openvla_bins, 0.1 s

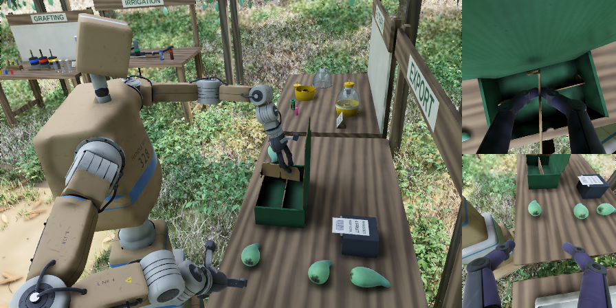R -17 315 951, 34 25 91, 92 11 -37, 80, tips 0 -49 146, 0 48 147. L 225 56 1419, 40 86 31, -43 48 -77, 0, tips 0 9 146, 0 -6 146. Base. Camera 921, -9 -87 -49

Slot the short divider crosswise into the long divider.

128 128 128 128 128 128 163 128 128 128 128 128 128 128 130 129 127 118 123 0 128 128 128 128 128 128 128 128 128
